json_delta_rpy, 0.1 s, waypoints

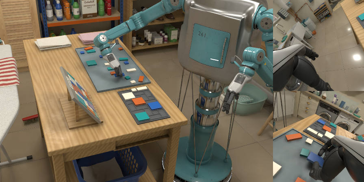R 330 -413 880, -27 16 -95, 50 86 0, 11, tips 18 28 107, 18 64 108, 6 44 70. L 361 252 1006, -3 0 -100, -100 0 3, 96, tips 15 12 123, 21 -106 124, 4 -106 125. Base. Camera 1524 619 1782, -67 -51 -54, -62 78 3

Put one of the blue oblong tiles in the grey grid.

{"right": {"position": {"x": 14.5, "y": 53.8, "z": 15.3}, "rotation": {"roll": 0.1, "pitch": 0.0, "yaw": 0.0}, "grip": 0.09, "thumb": {"thumb_x": -0.6, "thumb_y": 1.0, "thumb_z": -1.3}, "index": {"index_x": 0.3, "index_y": -3.0, "index_z": -1.5}, "middle": {"middle_x": 0.0, "middle_y": 0.0, "middle_z": -3.0}}, "left": {"position": {"x": 0.2, "y": 0.1, "z": -0.1}}, "base": {"forward": -0.1, "left": 0.5, "turn_left": 0.0}}
